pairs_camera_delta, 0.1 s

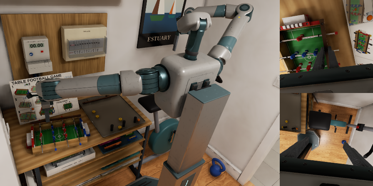R 311 -340 1596, -14 84 53, 81 -21 54, 128. L -612 174 1396, -13 83 54, -41 -54 73, 13. Base. Camera 1903, 14 -83 -53

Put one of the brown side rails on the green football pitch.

R: position x=+0 y=+0 z=+0 | L: position x=-1 y=+2 z=+3 rotation rx=-0.4 ry=-0.5 rz=-0.3 grip=-13 | base forward=+0 left=+0 turn_left=+0.0
